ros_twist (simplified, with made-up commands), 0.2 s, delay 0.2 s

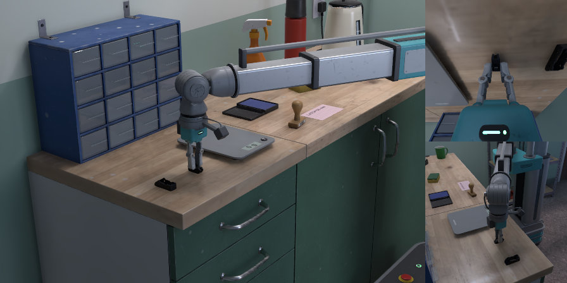R 474 760 24, 0 0 -100, 1 100 0, 14. Camera -573 1947 705, 60 -71 -37, -77 -63 -2

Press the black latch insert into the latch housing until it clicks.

twist: {linear: {x: 0.001, y: 0.001, z: 0.006}, angular: {x: 0.00, y: 0.00, z: 0.00}}
gripper: {position: 0.000}
